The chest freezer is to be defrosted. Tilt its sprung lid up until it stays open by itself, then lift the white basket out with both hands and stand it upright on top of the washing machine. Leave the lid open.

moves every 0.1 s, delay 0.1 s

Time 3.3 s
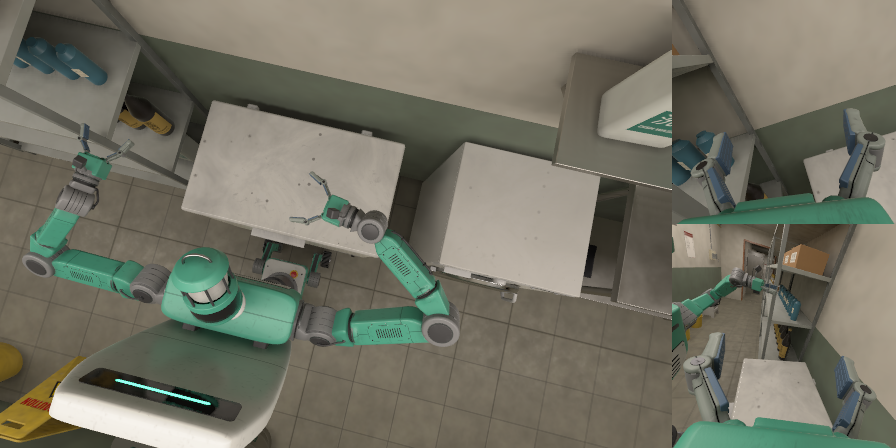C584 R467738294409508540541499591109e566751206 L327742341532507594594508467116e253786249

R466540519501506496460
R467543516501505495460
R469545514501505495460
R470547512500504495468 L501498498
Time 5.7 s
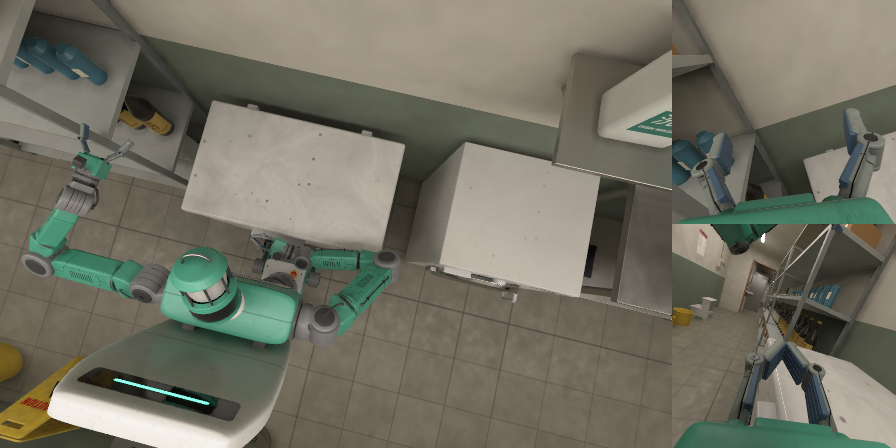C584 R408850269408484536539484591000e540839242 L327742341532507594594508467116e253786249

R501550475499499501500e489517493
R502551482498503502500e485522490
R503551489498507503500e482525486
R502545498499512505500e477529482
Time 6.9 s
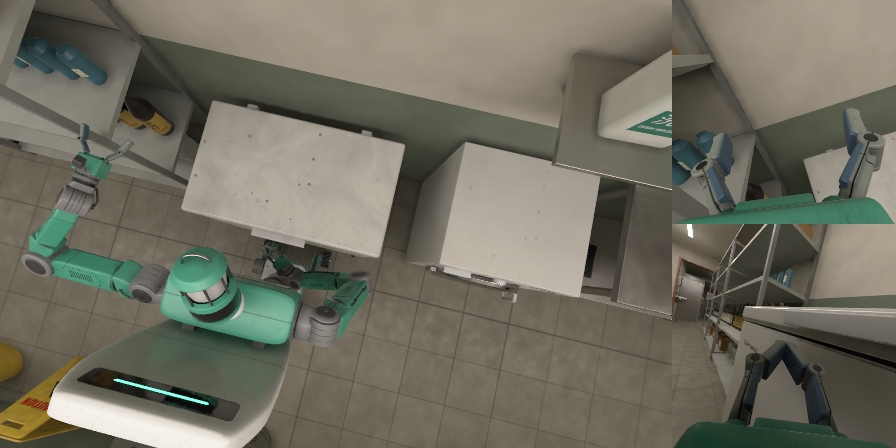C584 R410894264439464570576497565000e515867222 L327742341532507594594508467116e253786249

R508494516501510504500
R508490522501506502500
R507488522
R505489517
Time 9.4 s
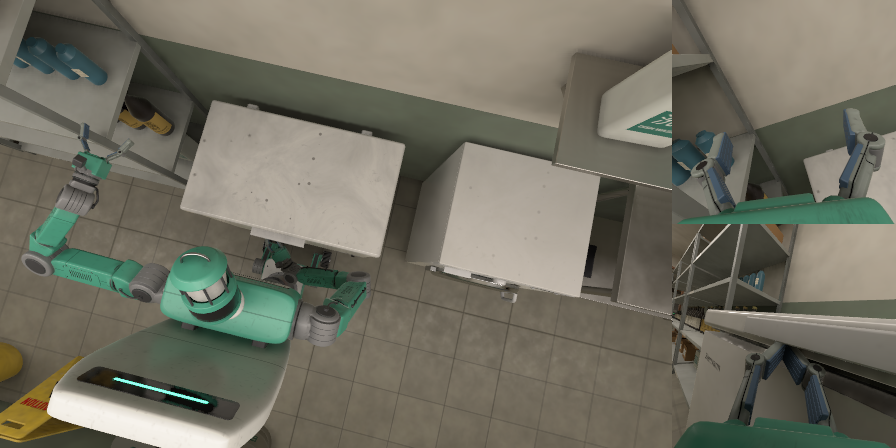C584 R415883275452460578586499552000e516866222 L327742341532507594594508467116e253785249

R501449503e512492505
R502444505503499502500e513491507
R503441507503499502500e512491509
R503440509503500502500e510492510
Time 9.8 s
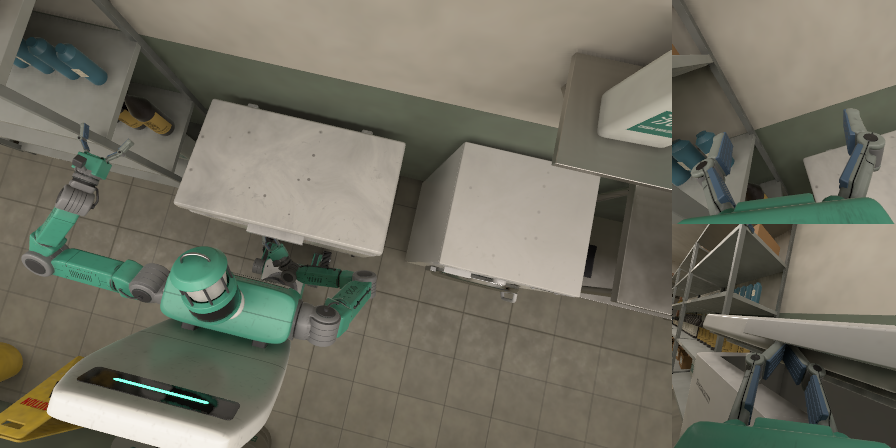C584 R415864277453457577585500552000e521863224 L327742341532507594594508467116e253785249

R504439511e507492511
R505440513502501502500e505492513
R505440515502502502500e501493515
R506441517502503502500e498493517
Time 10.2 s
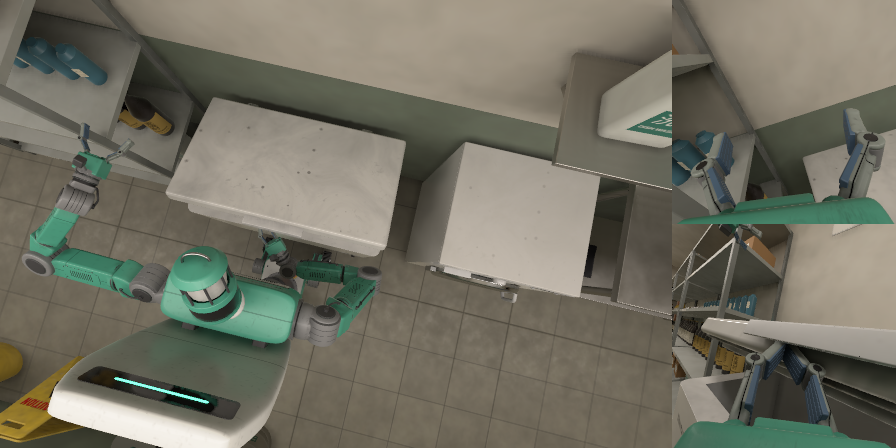C584 R417842284454456577586500551000e525860228 L327742341532507594594508467116e253786249

R507442519502503502500e496492520
R507443521503504501500e495490524
R508444523503504501500e494488528
R508445525502504501500e493485531
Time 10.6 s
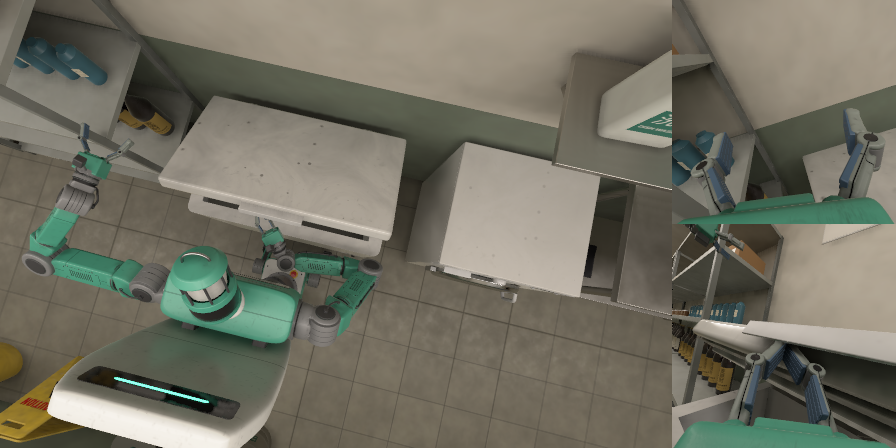C584 R419820293458456579589500546000e524856235 L327742341532507594594508467116e253786249

R509446527500504501500
R510448529499504500500
R510449532497504499500
R511451533495504499500
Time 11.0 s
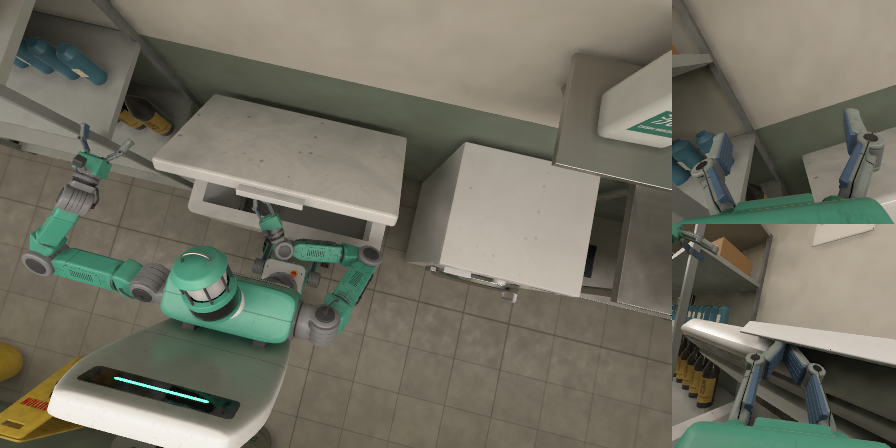C584 R422801306463458583591500541000e522848248 L327742341532507594594508467116e253786249

R511453536493505498500
R512454537492506498500
R512456539491506498500
R513458541491506498500
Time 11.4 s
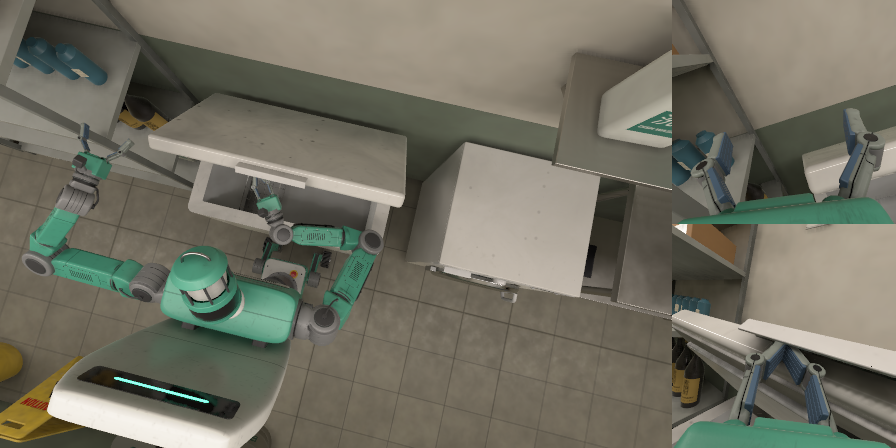C584 R426784322468470590594499534000e521833263 L327742341532507594594508467116e253786249

R513461543491506498500
R514463545491506498500e491460522
R514465546490506499500
R515467548490507499500
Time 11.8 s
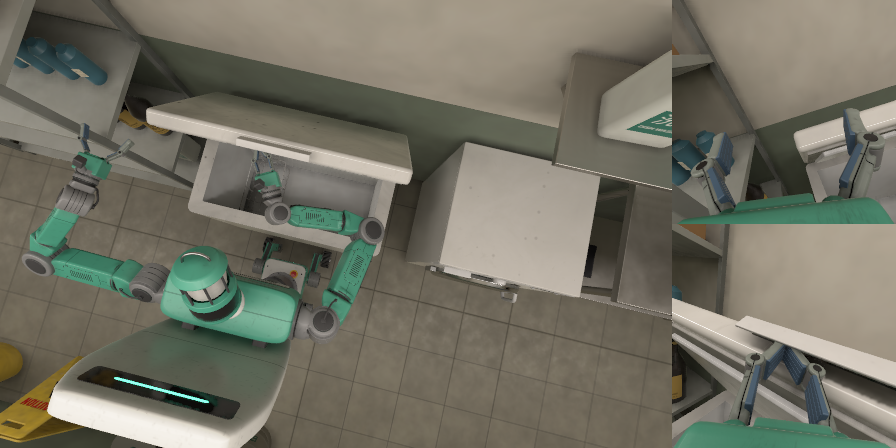C584 R430770340474485595597499526000e520815274 L327742341532507594594508468116e253786249

R515471548490507499500
R515473547491506499500
R514477544491506499500
R514479542492506500500e481474510
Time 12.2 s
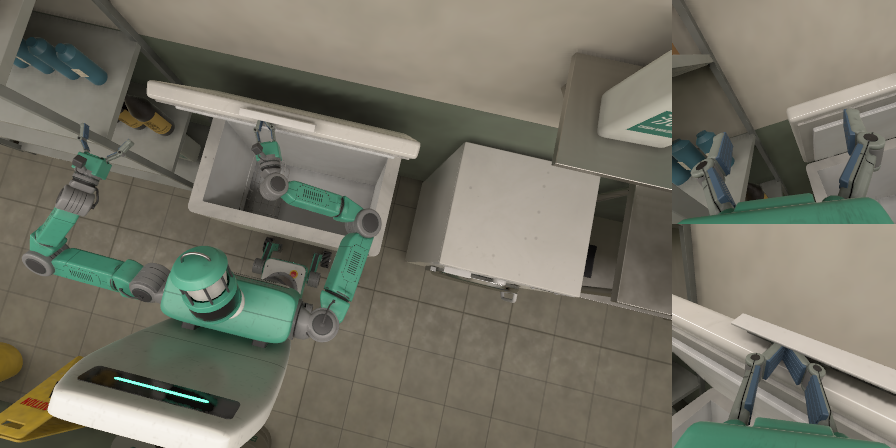C584 R435760360482501598598499518000e515799280 L327742341532507594594508468116e253786249

R513482536493505500500
R511484531494504499500
R510486525496503499500
R509488520497503499500
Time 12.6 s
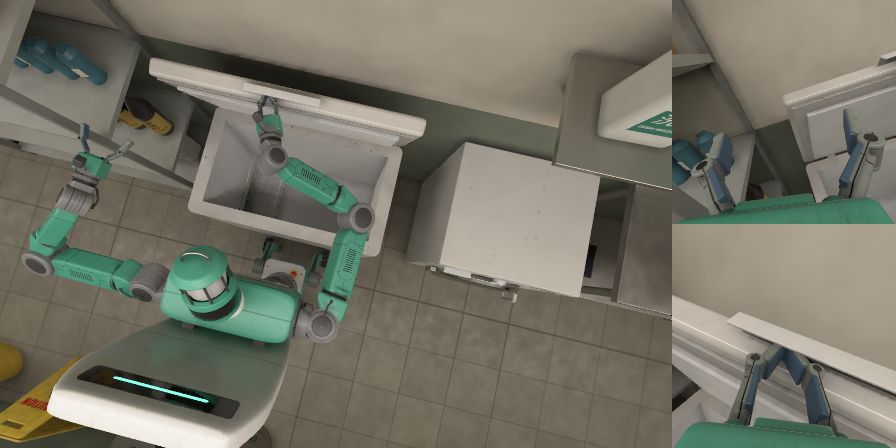C584 R439755377489513599599500511000e508789283 L327742341532507594594508467116e253786249

R507489515
R506490512499502500500
R505491507
R503492500500501499500
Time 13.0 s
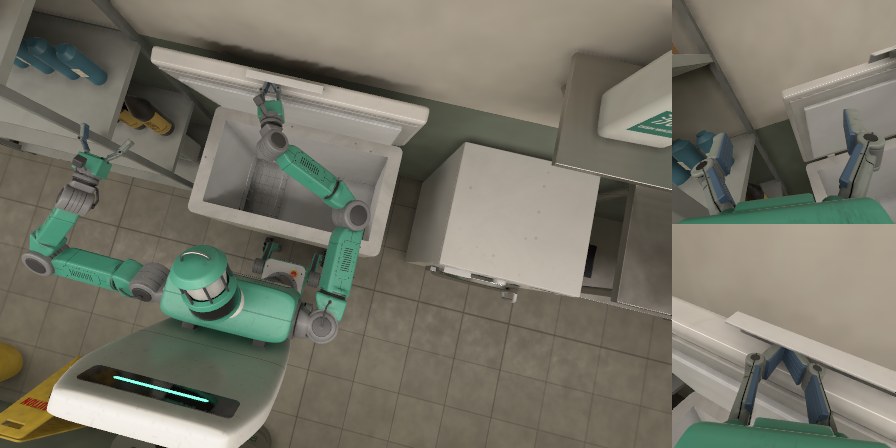C584 R442754386491517598600501509000e505785285 L327742341532507594594508467116e253786249

R500494488
R497496476
R494499465e505508499
R493503462e504510499 Le500502500
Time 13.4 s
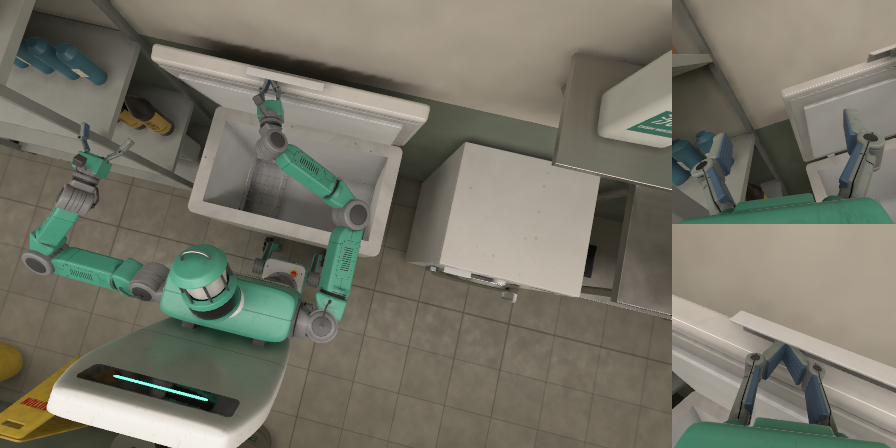C584 R441753383492517598600500508000e506784284 L327742341532507594594508467116e253786249

R494506471
R496504481
R498504491
R500501496
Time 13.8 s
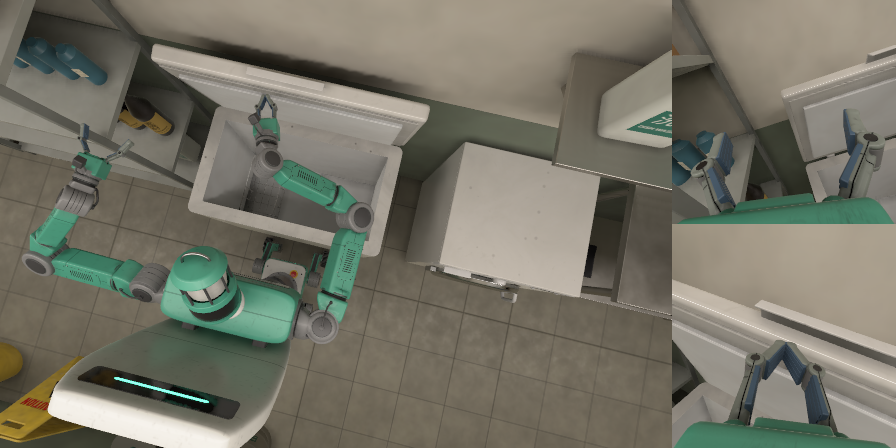C584 R438754371492517598600500508000e508787284 L327742341532507594594508467116e253786249

hold
hold
R500504496500499498540 L504504502500501502460
R498510493500497496540 L509512507501503505460
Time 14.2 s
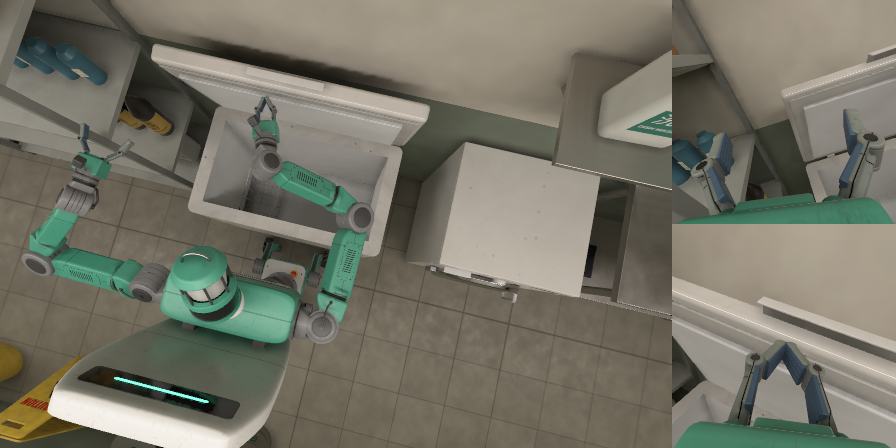C584 R438754370492517598600500508000e508787283 L327742341532507594594508467116e253786249

R495521488501495492540 L515525513502505509460
R492529485502493488540 L521536518502508512500
R491536482502491486540 L525543519502510515460
R491537481501490486540e514516493 L526546517503511516461
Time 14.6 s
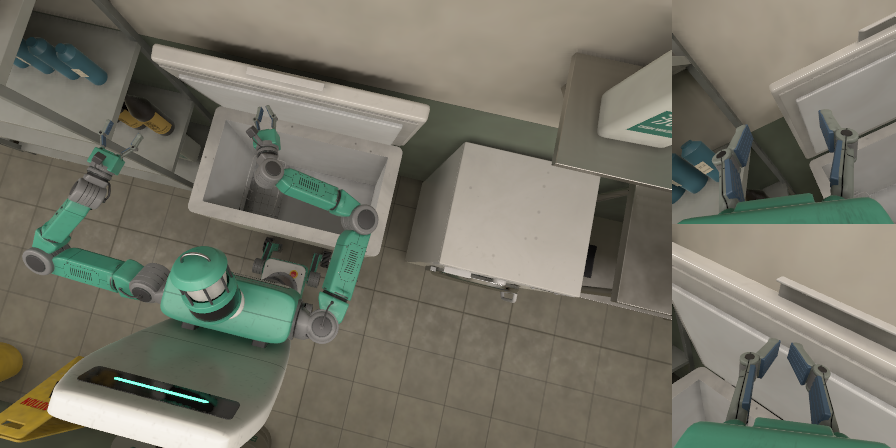C584 R435764365487517598598486516026e512791282 L333754347539510592589521460076e253786250

R492538481500489486522e514518492 L526548514503511516500
R492538482500488486500e513516492 L526548511503511516500
R494539483500488486500e516511491 L526548509502512516500
R495538484500488487500e515509491 L526547507502512516500
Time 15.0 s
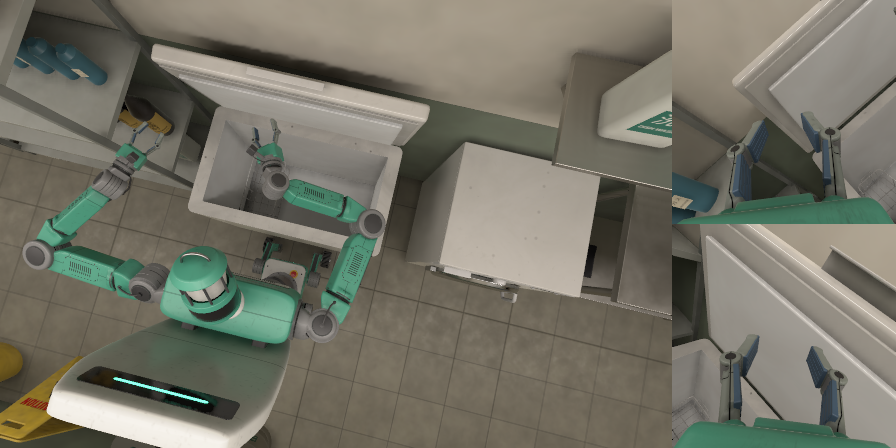C584 R432781358475519595589467530060e519798278 L343775354550517585574542448040e254785253

R496537486499488487500 L524546505503512516500
R497537488499488487500 L523546503503512517500
R500536490499487487500 L521545503503511517500
R501536491499487487500 L520544502503511516500
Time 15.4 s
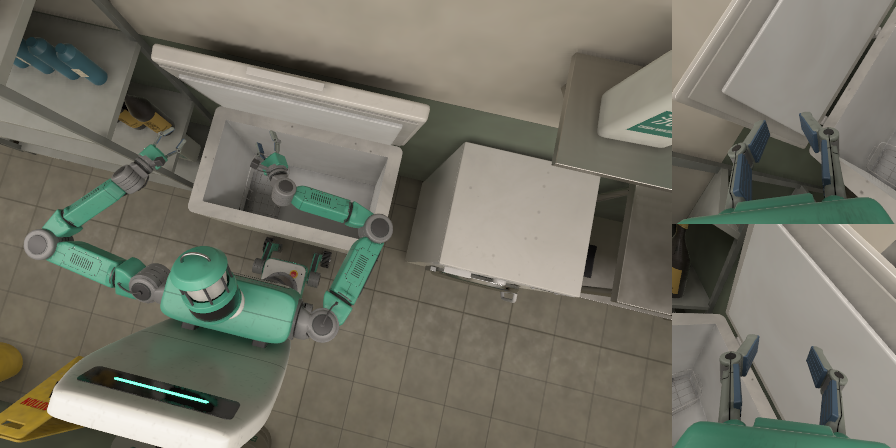C584 R430797353464525590575451544060e526801275 L353795357558527576552560439040e256783260

R503535492499487487500 L519544501503511516500
R504534492499488487500 L517543500504511516500
R506534493499488487500e511498493 L516542499504511517500
R507535494499487488500e509497494 L514542498504511517500
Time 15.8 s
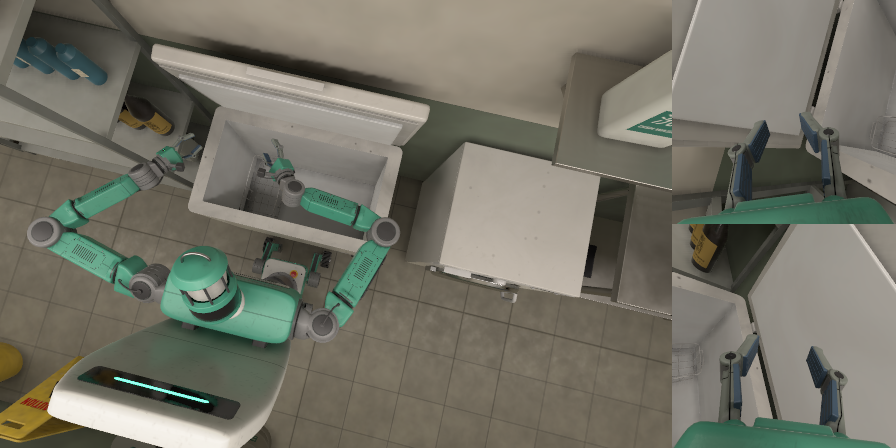C584 R431812350454534582556439557060e533800271 L360814358562537569527572436040e260781268

R509536494500487487500 L513541498504511517500
R509534493500488487500 L512541497504511517500
R509534493500488487500 L511539496503511516500
R508534493499488487500 L510539495503511516500
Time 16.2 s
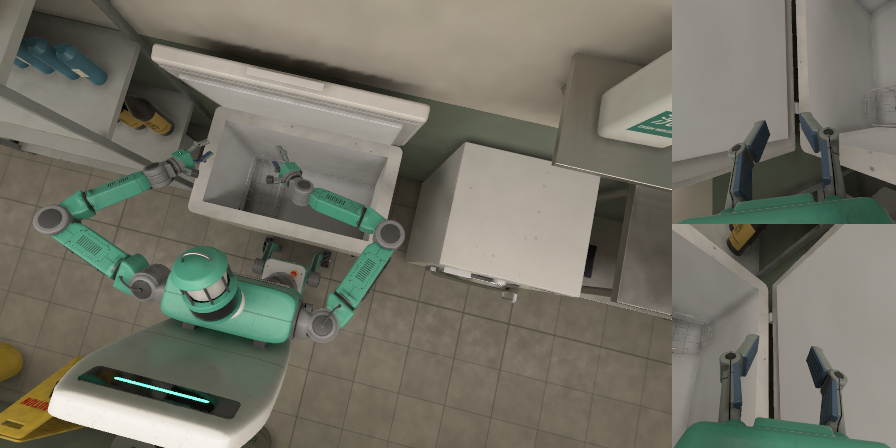C584 R434827348447543573533431564060e537798268 L365831357562549561498579438040e264779277

R508533492499488486500 L510538494502511516500e517495523
R508533491499489486500 L509538493501512517500e521493525
R507533490499489486500 L509537492500512517500
R507534488498489486500 L508536493500512516500
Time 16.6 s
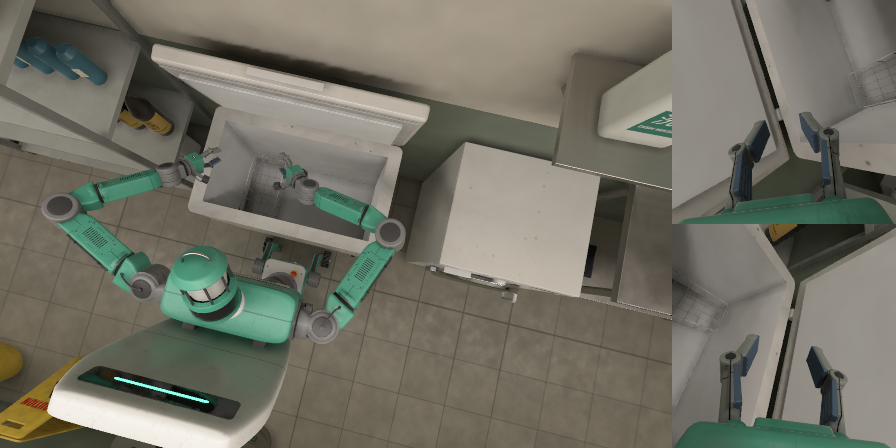C584 R437842346445554564508427568060e538792268 L369848356559562552470576443040e271777286

R506532488498489486500e490481509 L507534493499512516500
R506532488498489485500 L505533492498512516500
R506532487497489485500 L505532492498511517500
R507531487497490485500 L504531493499511517500
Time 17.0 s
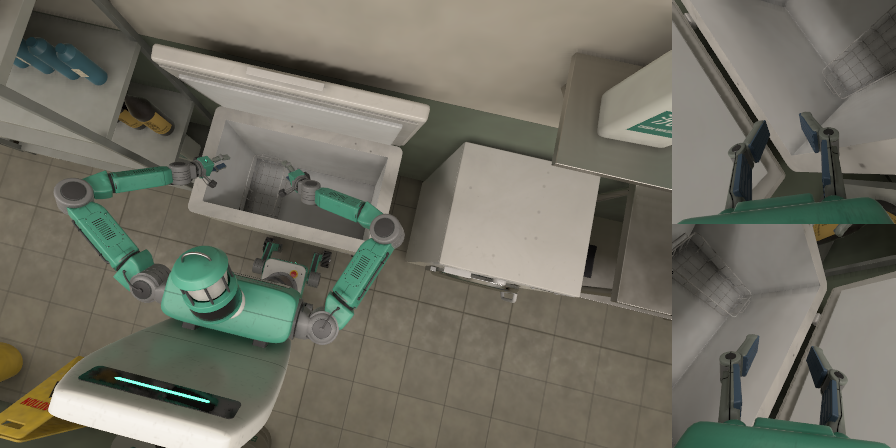C584 R440856341448566554482430569060e534785271 L371863353551575541445566449040e283771297

R508530486497490486500e479482512 L501530493499511517500
R509530486497490485500e478485512 L500528493498511517500
R511529487497490485500e474483513 L499527494498511517500
R511529487496490485500e470484514 L499525495499511517500
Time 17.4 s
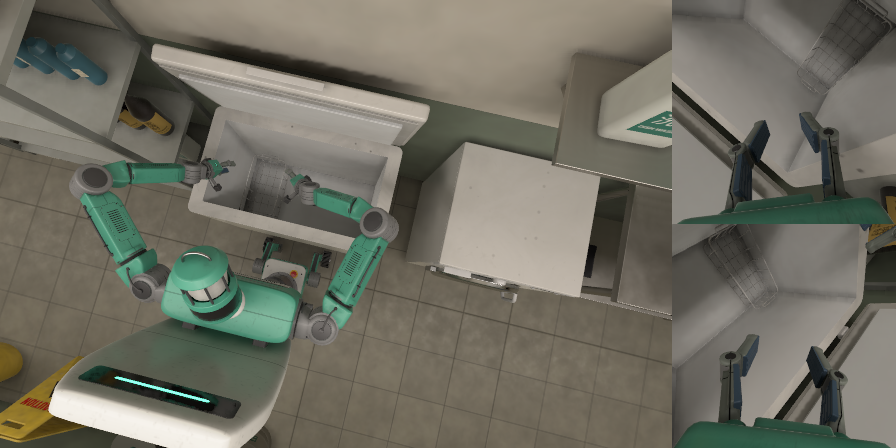C584 R443869336456578544458439567060e527778275 L372876351538587532423549458040e300765307

R513529487496490485500e469485513 L497526495500511517500
R514528488497490485500e469487512 L497524496500512517500
R515527488498490486500e467490512 L495524496500512517500
R516527488498490486500e468495511 L495523495500512517500
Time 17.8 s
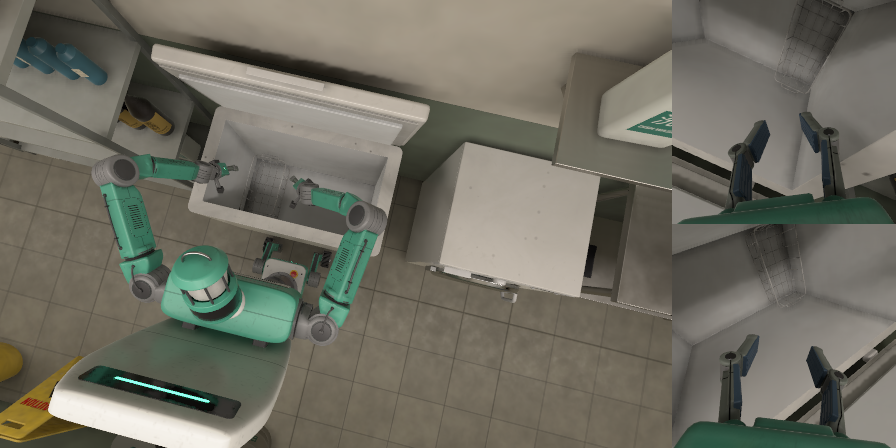C584 R448881332468588535438452562060e517773280 L370887350521594526408528472040e321761314

R517527487497489486500e469498510 L493524495500512517500
R517527486497488486500e470501509 L493523495500513516500
R518527487498488487500e472504508 L492523495500513515500e553515501
R518528486498487488500e475508507 L491524494500513515500e550520499
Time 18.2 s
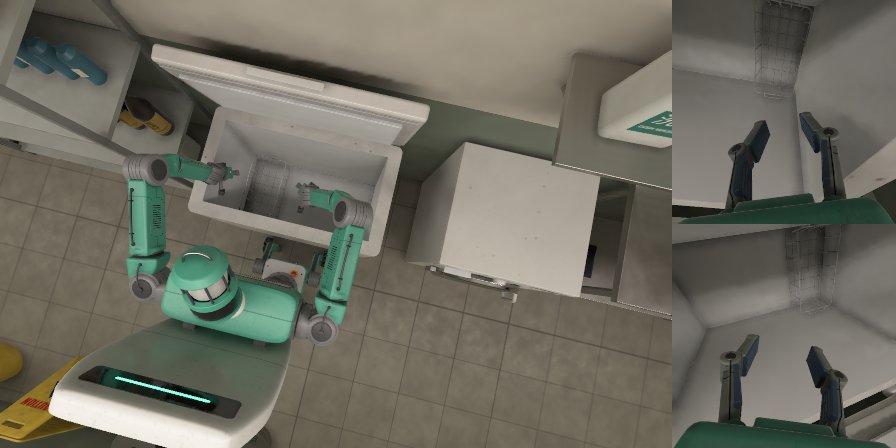C584 R455893328480594528420468552060e505771283 L367897349504597524401506489040e344763317

R517526485497486489500e478510506 L489524494499514515500e552521496
R517525484497486489500e481512505 L488524493498514515500
R517524485498487490500e483512504 L488522494498514514500
R516522486498488491500e484514504 L489520493499513512500
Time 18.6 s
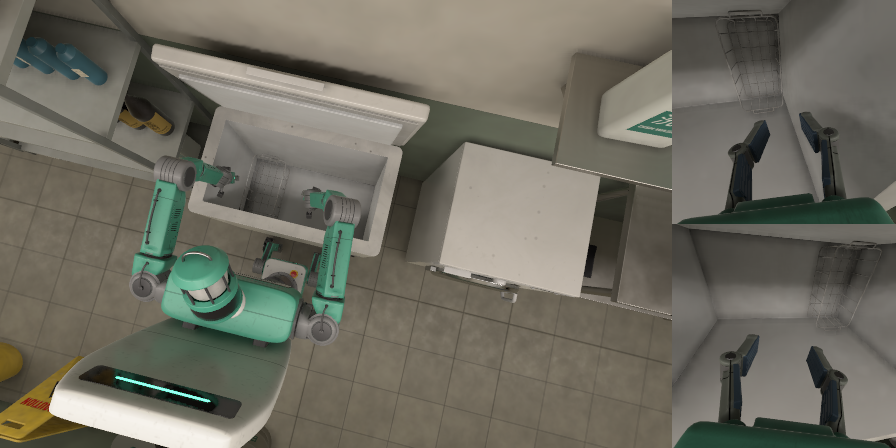C584 R462905323491597522408483535060e497775285 L363908347488597522401486509040e363771316

R512515489498490493500e487511503 L492514494499510509500
R507509491499493495500 L493509495499506507500
R503504494 L497503497
R502501496500499499500 L499500497500501501500
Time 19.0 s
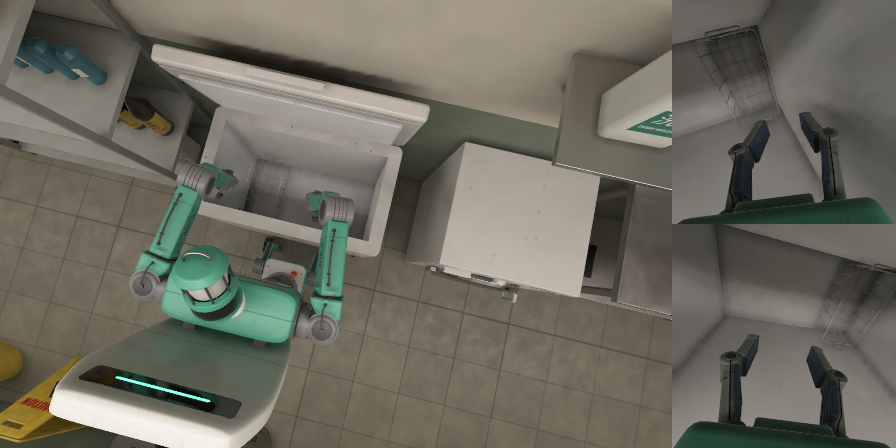C584 R467911320497598519403492523060e492779286 L360914346479595522406474522040e377780313

hold
hold
hold
L499498497
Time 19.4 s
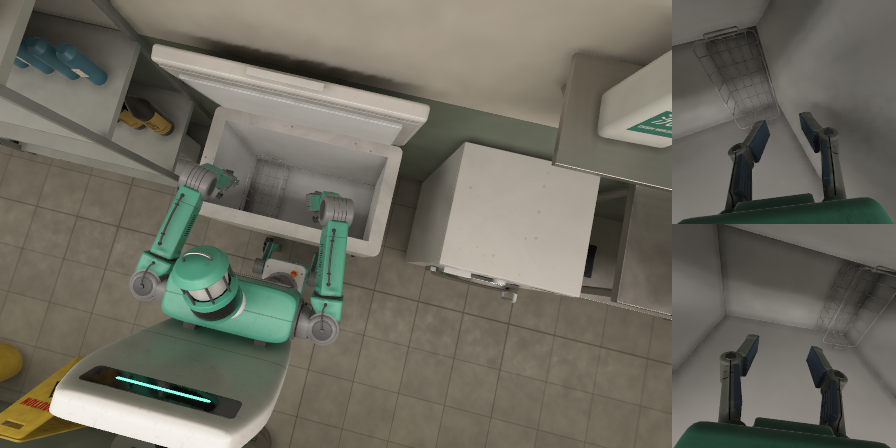C584 R467911319497598519403493523060e492779287 L360914346479595522406474523040e378780312

L499497496
R500498497 L498497495
L498497495
hold
R500499498
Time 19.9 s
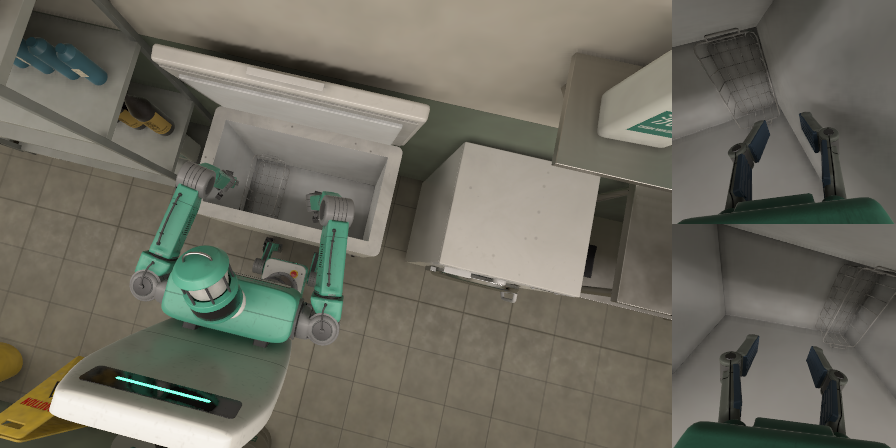C584 R467911319497598519403493523060e492779287 L360914345479595522406474522040e376779313

hold
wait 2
L499499498e495501502
Le487500505
L498498499
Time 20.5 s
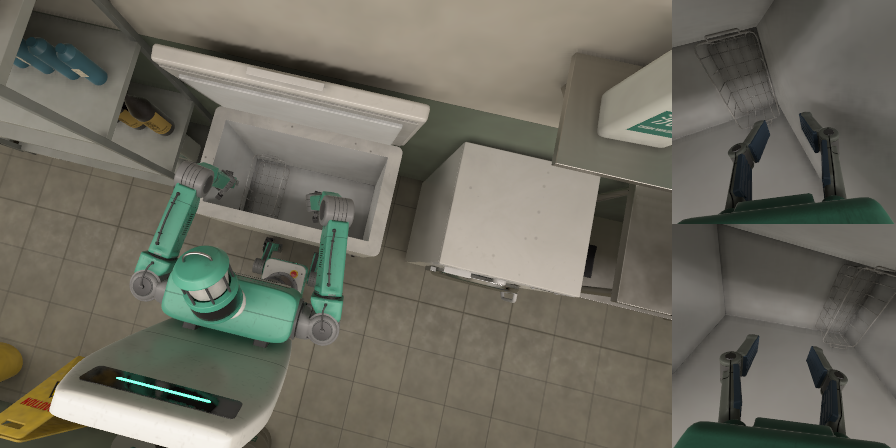C584 R467911319497598519403492523060e492779287 L360914345479595522406474522040e375779313

Le495502502
L499498498
hold
hold
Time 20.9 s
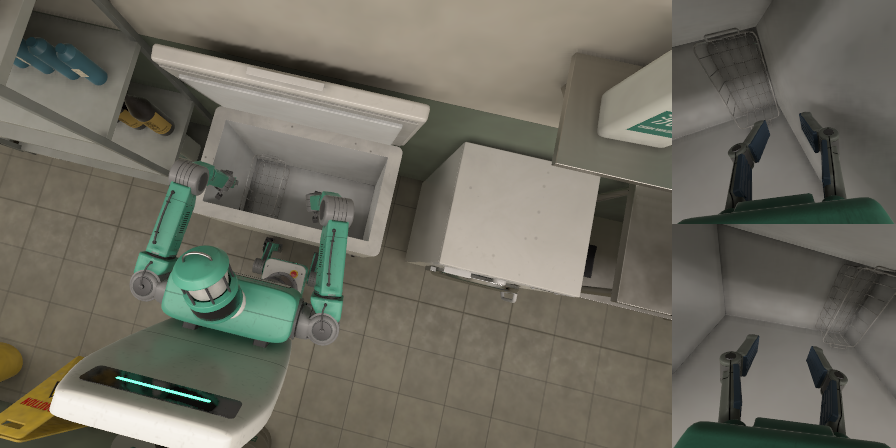C584 R467911319497598519403493523060e492779287 L359914345479595522406474522040e371779315

hold
hold
L500499498
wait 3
L500499498
R500502498 L500502498
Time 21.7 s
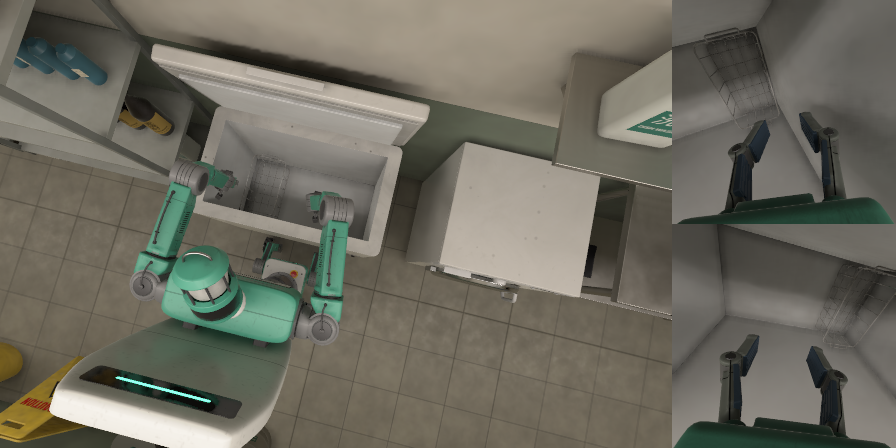C584 R467911319497598519403493523060e492779287 L360914345479595522406474522040e371779315

R500507498e500510500 L499506498e503510499
R500512497e500515500 L499511497e503515499
R500515497e500518500 L499515497e502518499
R501517499e499520500 L500517498e502521499
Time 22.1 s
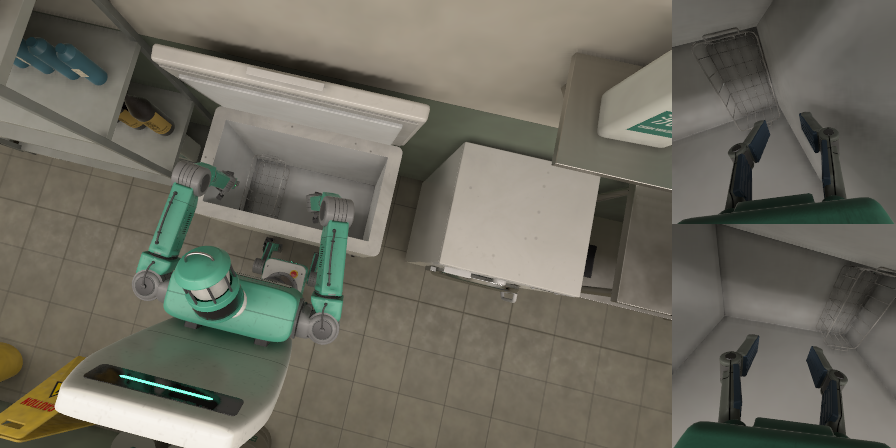C584 R467915319497598519403493523060e492782287 L360918345479595522406474522040e371782315

R501521498e499524500 L499521498e503525499
R500525498e499527500 L500524498e503528499
R500528498e499530501 L500527498e503532499
R500528498e499531501 L500528498e501531499
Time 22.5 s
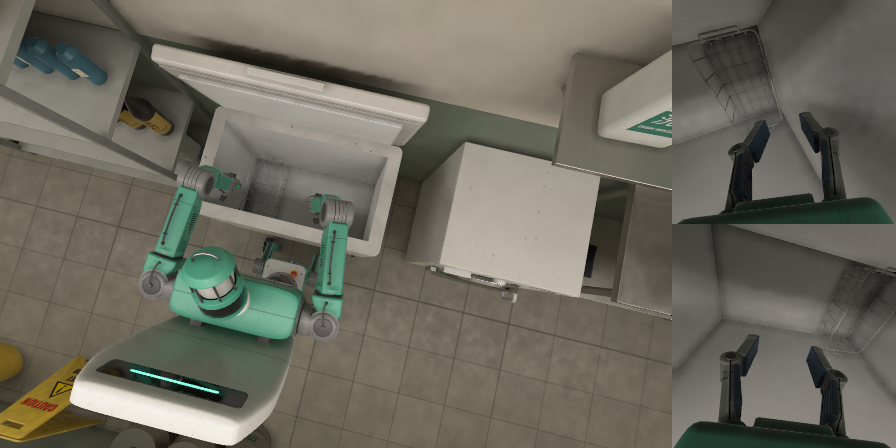C584 R467925319497598519403492523060e492791287 L360928345479595522406474523040e371791315

R500525498e499528500 L499525498e502529500
R500522498e499525500 L499522498e502526499
R500521498e499524500 L499521498e502525499
R501523498e499526500 L500523498e502526499
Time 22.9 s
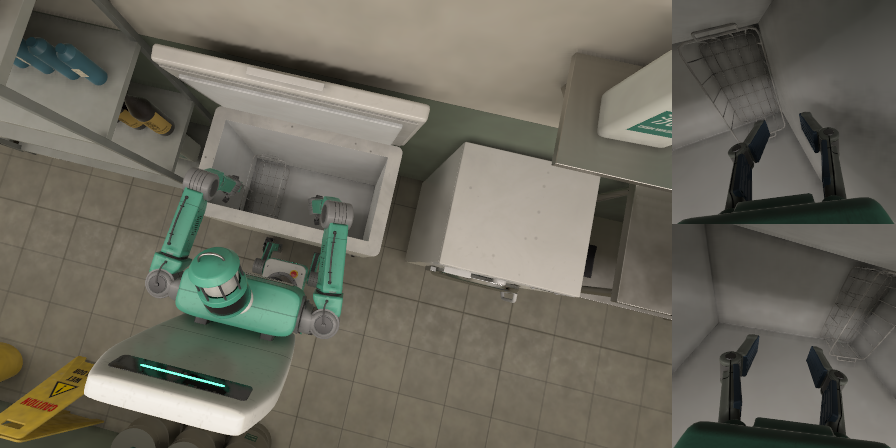C584 R467936319497598519403493523060e492803287 L360939345479595522406474522040e371803315

R500524498e499526500 L499523498e502527499
R500523498e499526500 L499523498e503526499
R500522498e499525500 L499522498e502526499
R501523498e499526500 L500522497e502526499
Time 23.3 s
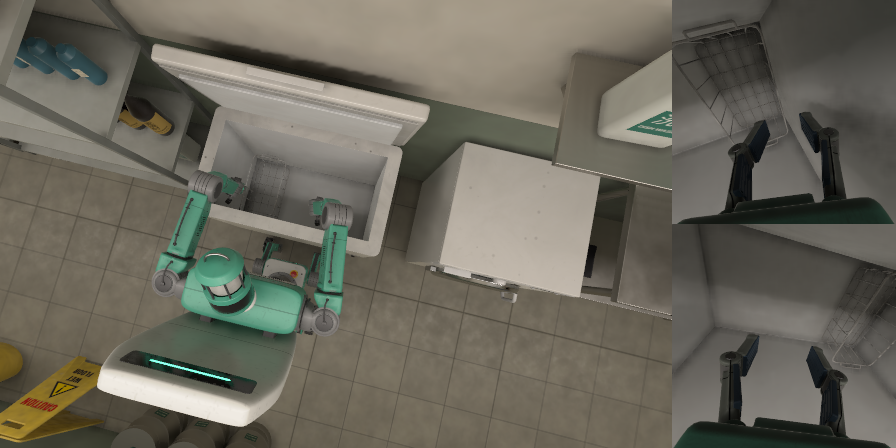C584 R467946319497598519403493523060e492813287 L359949345479595522406474522040e371813315

R501521498e499524500 L500521498e502524499
R500521498e499524500 L500521498e503525499
R500522498e499525500 L499522498e503526499
R500523498e499526500 L499522498e502526499
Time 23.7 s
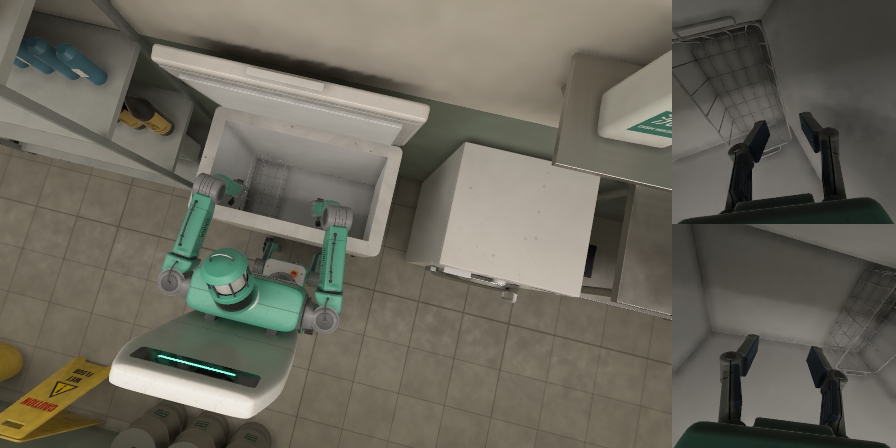C584 R467956319497598519403493523060e492822287 L360959345479595522406474522040e371823315

R500523498e499526500 L499522498e502526499
R500524498e499527500 L500523498e502527500
R500520498e499523500 L500520498e502524499
R500520499e499523500 L500520499e502524499
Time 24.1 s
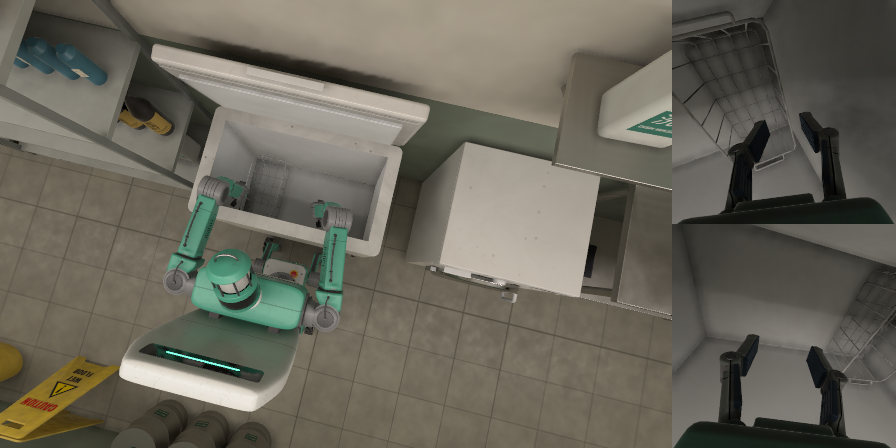C584 R467966319497598519403493523060e492833287 L360969345479595522406474522040e371833315

R500520499e499524500 L499520499e502525499
R501523498e499526500 L499522498e502526499
R501522498e499525500 L500522498e502525499
R500523498e499526500 L500522498e502526499
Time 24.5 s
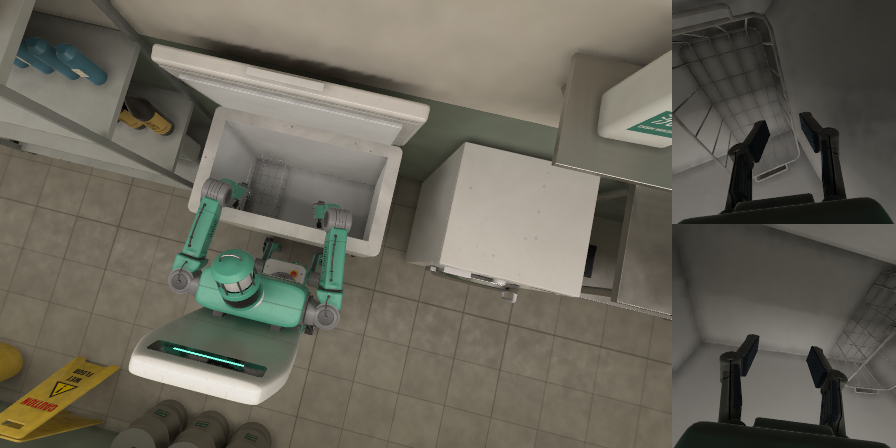C584 R467975319497598519403493523060e492842287 L359978345479595522406474522040e371842315

R500523499e499526500 L500523499e502527499
R500523499e499526500 L499523499e502527499
R500522499e499525500 L499522498e502526499
R500519498e500523500 L499519498e502523499
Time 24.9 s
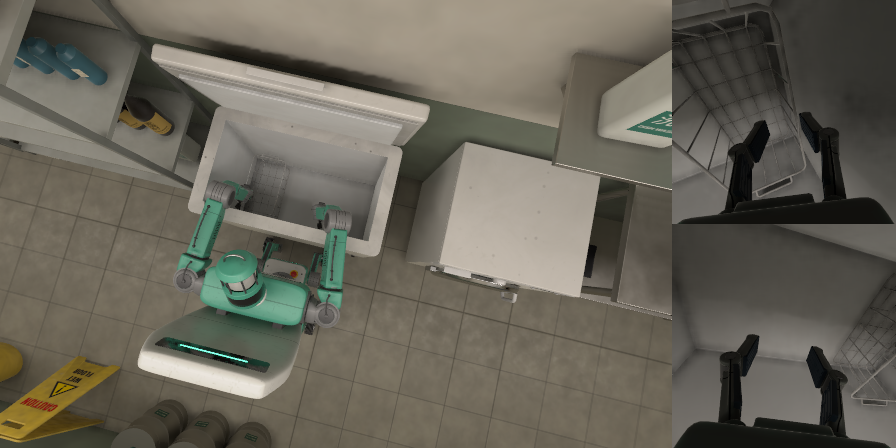C584 R467985319497598519403493523060e492852287 L359988345479595522406474523040e371852315

R500516498e500519500 L500516498e502520499
R500512499e500515500 L500512499e502516499
R500508499e499511500 L500507499e503511499
R501504499 L499504499
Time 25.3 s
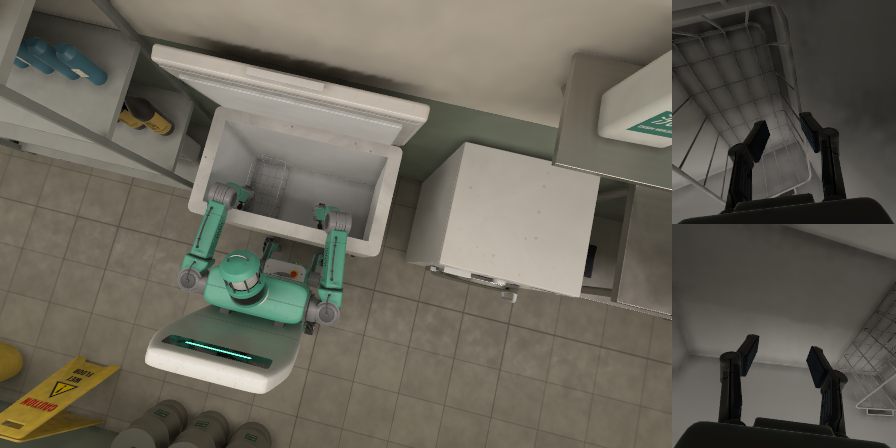C584 R467992319497598519403492523060e492859287 L360995345479595522406474523040e371859315

hold
hold
hold
hold
L497501499
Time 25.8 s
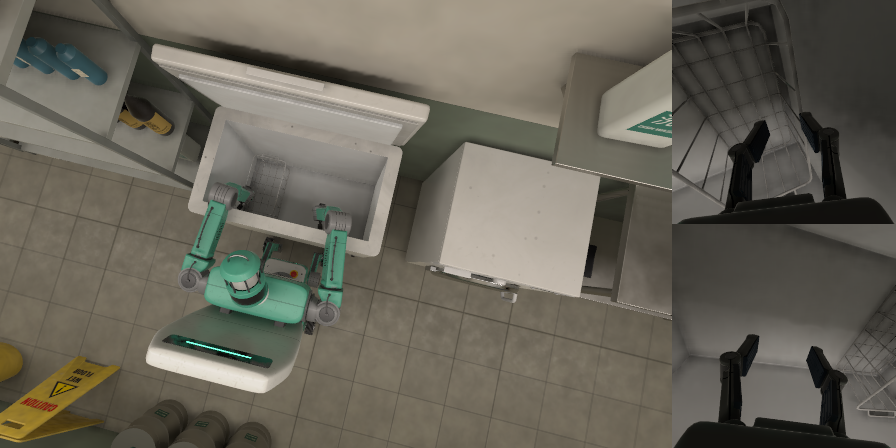C584 R467993319497598519403493523060e492861287 L359996345479595522406474522040e371861315

L494503500
L489506502
L487509503
L488511501
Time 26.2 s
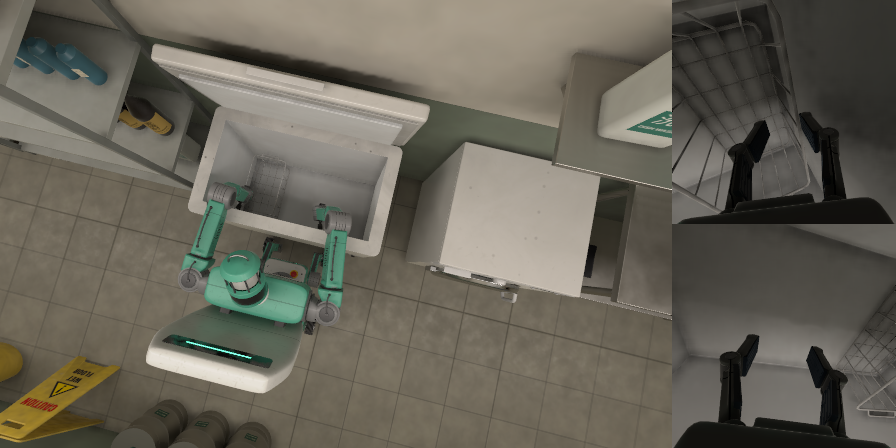C584 R467993319497598519403493523060e492861287 L356998346479595522406474522040e369862316

L492512500
L496512499
L499512499
L500509499
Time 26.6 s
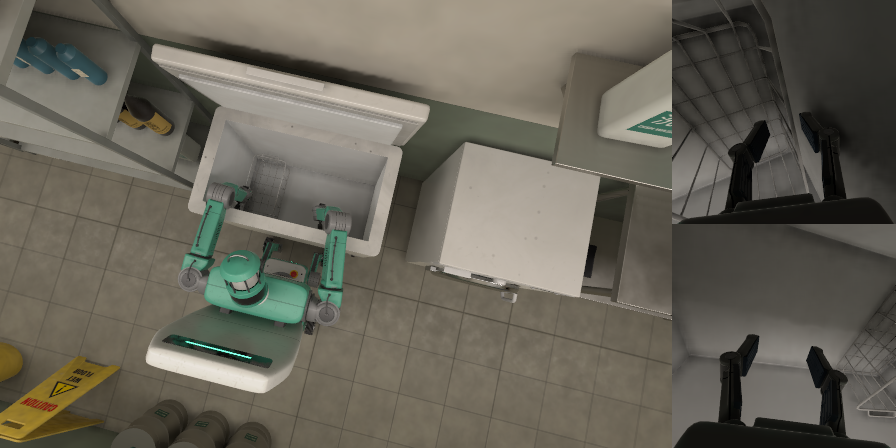C584 R467993319497598519403493523060e492861287 L354999346479595522406474523040e366868317

L500506499
hold
L500500499
hold
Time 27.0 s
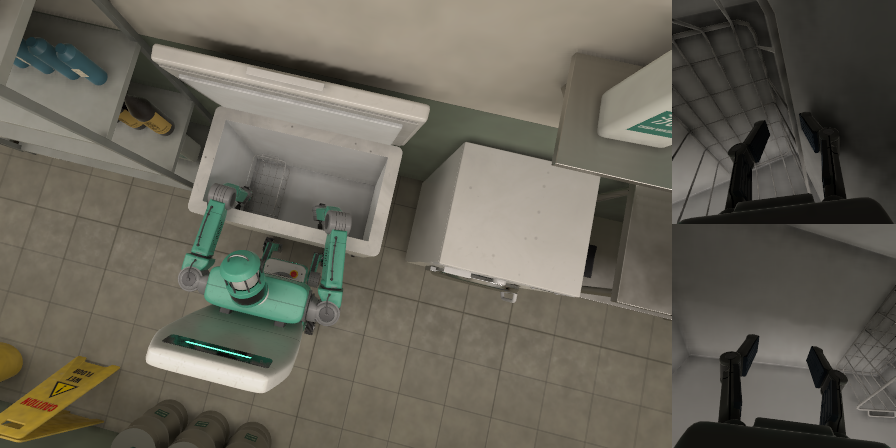C584 R467993319497598519403493523060e492861287 L354999346479595522406474522040e366871316

L500499498501500500460
hold
L499498499
hold
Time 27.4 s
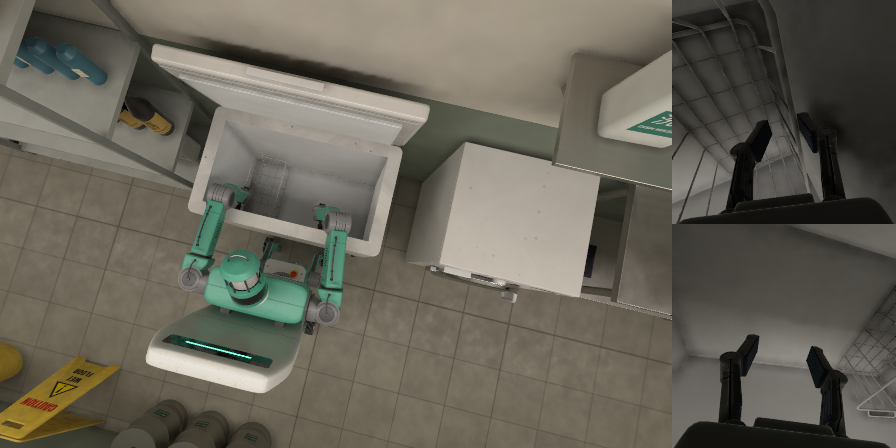C584 R467993319497598519403493523060e492861287 L354999346479595523406474522025e365871317

hold
L500498498
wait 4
L500498499
hold
hold
L504497498500501500500
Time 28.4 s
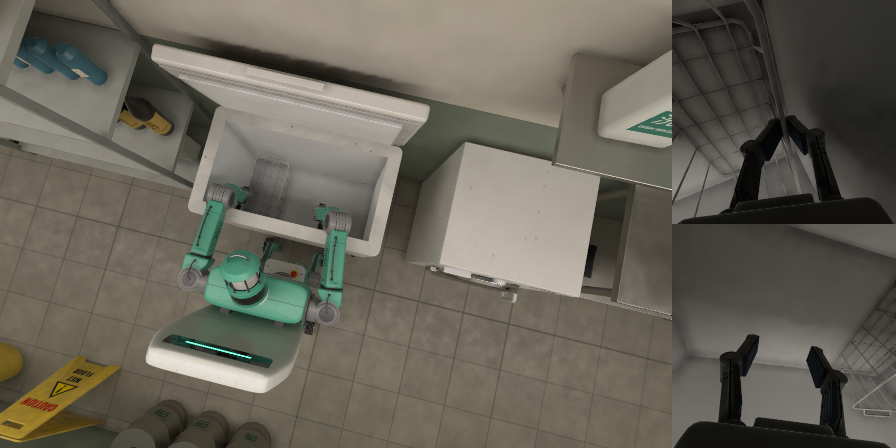C584 R467993319497598519403493523060e492861287 L354999347479595523406474522005e365871317

L510496496499501499500
R500499499 L523496493499501496500
L533496490499501494500
L542496488498501493500
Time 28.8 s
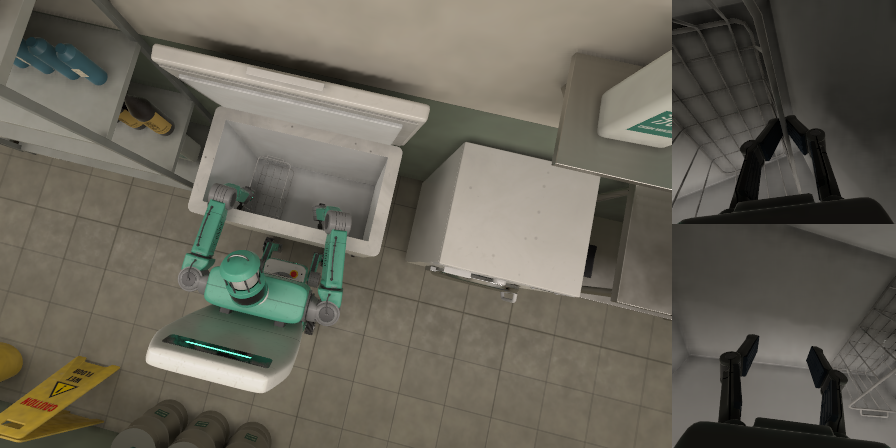C584 R467993319497598519403493523060e492861287 L358999346482596522405477522005e367871316

R500499498e499502500 L545495487498500493500e515498495
L548496487499500492500e512499496
L547497487499501492500e512502496
L547497487499501492500e516502494
